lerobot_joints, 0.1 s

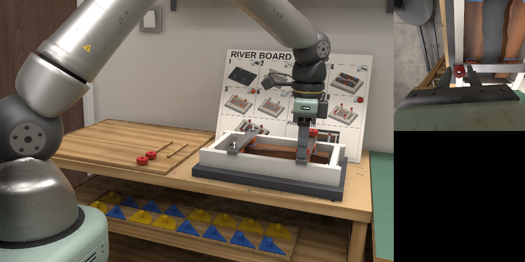R joints 41 35 -3 89 1 56 42, 454 -386 97, 0 0 -100, 100 7 0, 38. Torso joints 472. Base. Camera -430 -472 375, 90 35 -27, 36 -93 2
{"j1.pos": 41.1, "j2.pos": 34.8, "j3.pos": -2.5, "j4.pos": 89.5, "j5.pos": 1.5, "j6.pos": 55.8, "j7.pos": 41.7, "grip.pos": 34, "t1.pos": 471.7, "forward.pos": 0.0, "left.pos": 0.0, "turn_left.pos": 0.0}

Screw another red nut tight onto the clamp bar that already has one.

{"j1.pos": 46.0, "j2.pos": 34.9, "j3.pos": 4.1, "j4.pos": 89.4, "j5.pos": -2.6, "j6.pos": 55.9, "j7.pos": 17.6, "grip.pos": 34, "t1.pos": 471.5, "forward.pos": 0.0, "left.pos": -0.2, "turn_left.pos": 0.0}
